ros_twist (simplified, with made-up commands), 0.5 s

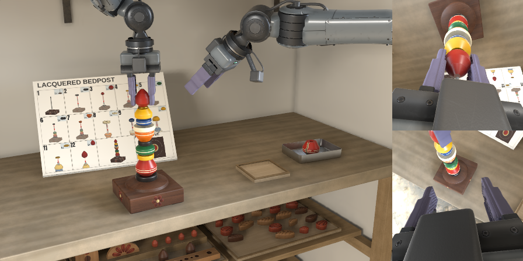R 440 11 321, 57 42 -71, 59 -81 -1, 72. L 544 121 273, 0 0 -100, 43 90 0, 36. Base. Camera -583 509 566, 86 -41 -30, -43 -90 -2

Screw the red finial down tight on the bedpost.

right_twist: {linear: {x: 0.000, y: 0.000, z: 0.000}, angular: {x: 0.00, y: 0.00, z: 0.00}}
right_gripper: {position: 0.072}
left_twist: {linear: {x: 0.000, y: -0.001, z: 0.000}, angular: {x: 0.00, y: 0.00, z: 0.01}}
left_gripper: {position: 0.082}
cmd_vel: {linear: {x: 0.000, y: 0.000}, angular: {z: 0.000}}
